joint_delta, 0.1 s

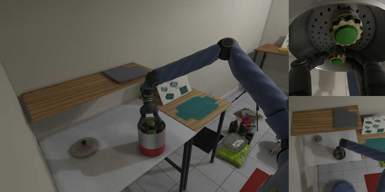R joints 125 25 -130 96 -48 61 -65, 718 -55 158, -44 33 -83, -61 -79 1, 50, tips 0 -37 176, 15 34 177, -15 37 178. Torso joints 522. Base. Camera 198 529 851, 61 -62 -49, -73 -68 -3

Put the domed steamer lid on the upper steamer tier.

R502501500500499502499501t500499500i500503500m500500500 B500500500
